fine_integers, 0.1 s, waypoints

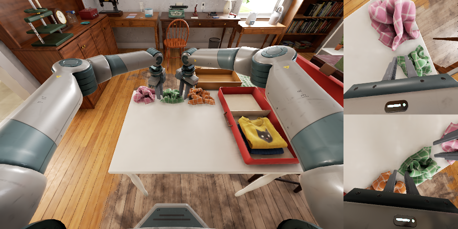R 773 -73 50, 8 7 -99, 70 70 10, 28. L 778 75 49, 10 -4 -99, 92 -37 11, 27. Base. Head 0 48. Camera 136 0 586, 66 0 -75, 0 -100 0
77319,-7279,4955,11850,28583,1416,2809,77847,7464,4922,25323,17046,938,2739,0,0,0,-7,8378

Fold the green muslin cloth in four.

77152,-7275,4933,12483,28334,1520,2810,77593,7369,5001,25322,17046,939,2739,-4,4,4,-45,8383
